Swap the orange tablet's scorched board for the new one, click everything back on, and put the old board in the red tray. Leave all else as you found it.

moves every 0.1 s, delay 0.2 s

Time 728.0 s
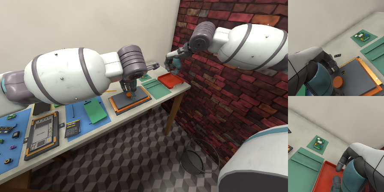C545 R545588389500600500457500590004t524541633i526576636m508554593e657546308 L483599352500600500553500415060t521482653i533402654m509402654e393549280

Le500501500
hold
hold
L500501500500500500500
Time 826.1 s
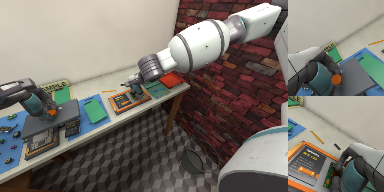C544 R491606358499600501454499589007t525538631i528575634m509556579e611511345 L413582308501600503552502415028t521465653i534417655m509417655e348543199

R500502500
R500497500
R499495500500499499500
R499495500
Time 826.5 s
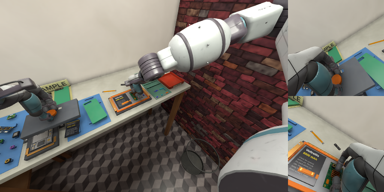C544 R491606358500600500455500589007t525538632i528575635m509556579e612510344 L413582308501600502552501415028t521465653i534417655m509417655e348543198

hold
hold
R500498500t500508496i500492495
R500499499t500500499i500500499
R499497497t500499500i500501500
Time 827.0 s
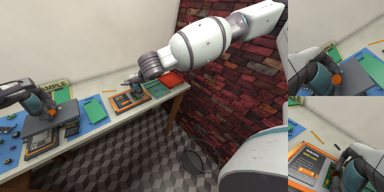C545 R491605357500600500454501589006t525539634i528575637m509556579e612509343 L413582307501600502552501415028t521465653i534417655m509417655e348543198

R497494494
R492492486500501500500t500498500i500501500
R487493477500502500500t500499500i500502500m500499504
R483495471500502500500t500501500i499502499m500500507e472490509
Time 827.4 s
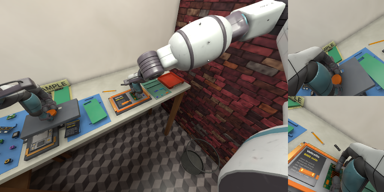C545 R490604356500600500454500589007t525538633i528576636m509556579e611508343 L413582308501600502552501415028t521465653i534417655m509417655e348543198

R483498470500503500500t499501500m500500507e470493511
R486500476t499501500i498500499m500500508e474494509
R491500484t499501500m500500506
R496501492m500499505
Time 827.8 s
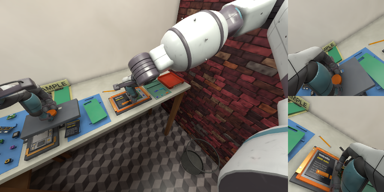C545 R483602344500600500458500591008t525538633i527578636m509555586e598504348 L413583308501600502552501415028t521465653i534417655m509417655e348543198

hold
Rm500500502
hold
hold
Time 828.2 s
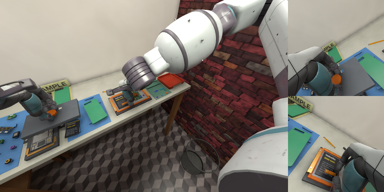C545 R482602341500600500458500591006t524539633i526578635m509554592e596503348 L413583308501600502552501415028t521465653i534417655m509417655e348543198

R498501500
R496503501500499500500
R493506502500498500500
R492508503500497500500
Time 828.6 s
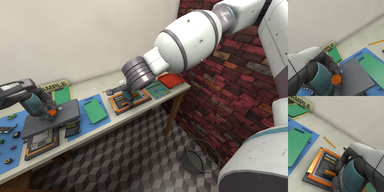C545 R481602341500600500457500590006t524539633i526578635m509555593e595503349 L413583308501600502552501415028t521465653i534417655m509417655e348543198

R493509502500497500500
R495509501500498500500
R498507500
hold
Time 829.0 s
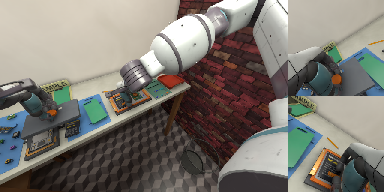C545 R478606342500600500454500589006t524539633i526578635m509555593e593504350 L413583308501600502552501415028t521465653i534417655m509417655e348543198

R500501500
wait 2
Rt500501500i500499501
Rt500505500i500496501
hold
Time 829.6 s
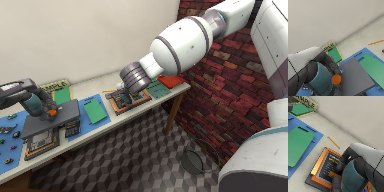C545 R478607342500600500454500589006t524539634i526577635m509555593e591505351 L413583308501600502552501415028t521465653i534417655m509417655e348543198

Rt500504500i501495500
Rt500503500i501495500
Rt500503500i501495500
Rt500503500i500495500
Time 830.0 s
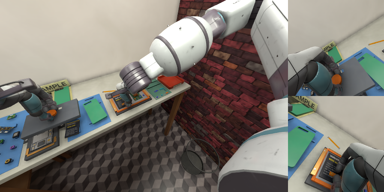C545 R478607342500600500454500589000t524545633i527571635m509555593e591505351 L413583308501600502552501415028t521465653i534417655m509417655e348543198

Rt500499500i499500500
Rt500501499i500499499m500500499
Rt501503498i501497498m500500496
hold
Rt501504498m500500496
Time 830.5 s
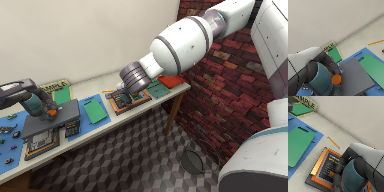C545 R478607342500600500454500589000t524545633i527569635m509555591e591505351 L413583308501600502552501415028t521465653i534417655m509417655e348543198

R500500500i501496498m500500496
R501497500t501505498i501495498m500500496
R502494502
R507491505500501500500m500500496
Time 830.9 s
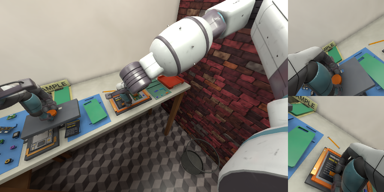C545 R478606342500600500454500589000t524546633i528569635m509555586e592505350 L413583308501600502552501415028t521465653i534417655m509417655e348543198

R513491509500502500500 Lt502490498i499506498
R517495511500503500500t500506497i500495497m500500496
R518498512500503500500
R514502509500502500500t501506497m500501497
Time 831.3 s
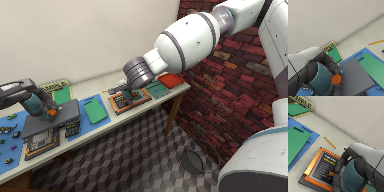C545 R482603345500600500455500589000t524546633i528568635m509555582e596504349 L413583308501600503552501415028t522465653i534418654m509417655e348543198

R509504506500501499500
R504503503500501499500
R500501501
hold
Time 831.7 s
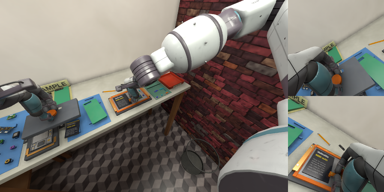C545 R487604348501600500458501591000t524546633i527569635m509556579e603506346 L413583308501600502552501415028t522465653i534418654m509417654e348543198

hold
R501501499
R501503499500501500500
R501505499
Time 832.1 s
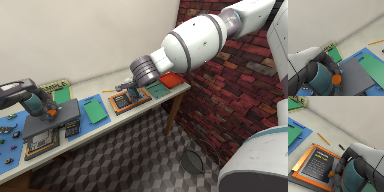C545 R487604348501600500458501591000t524546633i527569635m509556579e603506346 L413583308501600502552501415028t522465653i534418654m509417654e348543198

R500506500500501501500
R500505500
R501504500
hold
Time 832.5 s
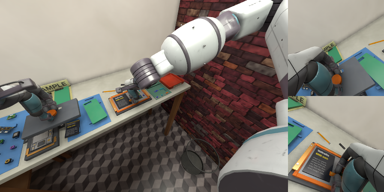C545 R487606348500600500459500591000t524545633i527569635m509556579e603507347 L413583308501600502552501415028t522465653i534418654m509417654e348543198

Lt500490498i499505499
hold
hold
R500505500t502509496i502492496
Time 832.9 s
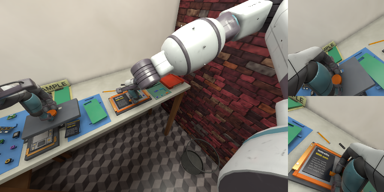C544 R487606348500600500460500591000t524546633i527569635m509556579e603507347 L413583308501600502552501415028t521465654i534418654m509417654e348543198

R500507500t502511495i502490495
R500511500
R500515499500500499500
R501517499
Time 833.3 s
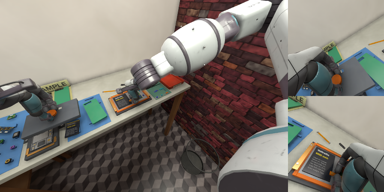C544 R487607348499600500460500591000t524545633i528569634m509556579e603508348 L413582308501600503552502415028t521465654i534418654m509417654e348543199

R501518500
R501515500
R501511500e499508503
R500505500e499503501
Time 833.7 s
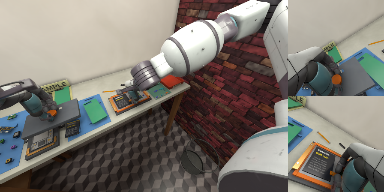C544 R487607349499600501460499591000t524545631i528569633m509556579e602508348 L413583308501600503552502415028t521465654i534418654m509417654e348543199

R500499500e499497499
R500497499e499497499
R500496499
hold
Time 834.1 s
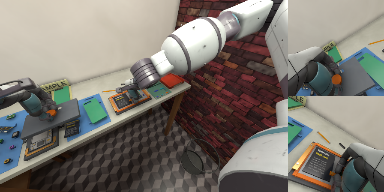C545 R487606348500600500460500592000t524546633i528569635m509556579e603507347 L413582307501600502552501415028t521465654i534418654m509417654e348543198

Rt502511494i502489494
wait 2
R500500500
R500501500
R500501500
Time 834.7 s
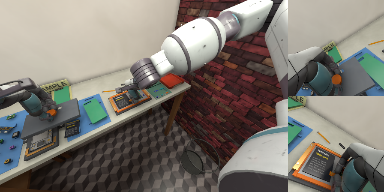C545 R487606348500600500460500591000t524546634i527568636m509556579e603507347 L413582307501600502552501415028t521465654i534418654m509417654e348543198

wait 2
Rt501506497i501494497
R500501500t500501500i500499500
Rt500499500i500501500
hold
Rt500498500i500502500
Ri500502500
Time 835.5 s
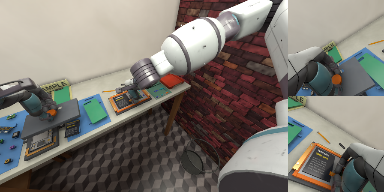C545 R487606348500600500460500591000t524545634i527569636m509556579e603507347 L413582308501600502552501415028t521465654i534418654m509417654e348543198

Rt500493500i499506500m500500501
Rm500499506
Rm500498509
Rt501500500m500498509
Rt501502500m500500507
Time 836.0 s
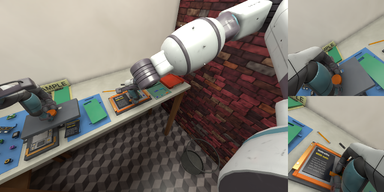C545 R487606348500600500460500591005t524539634i527575636m509555582e603507347 L413582308501600502552501415028t521465654i534418654m509417654e348543198

Rm500501505
R501499501
R502495501 Lm499505498
R507491503
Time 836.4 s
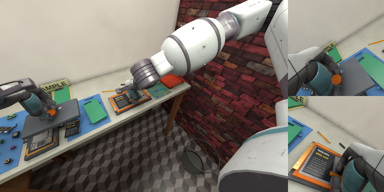C545 R487606348500600500460500591004t524540634i526575636m509554591e603507347 L413582308501600502552501415028t521465654i534418654m509417654e348543198

R513488507m500500501
R521488512
R530490516
R537493520
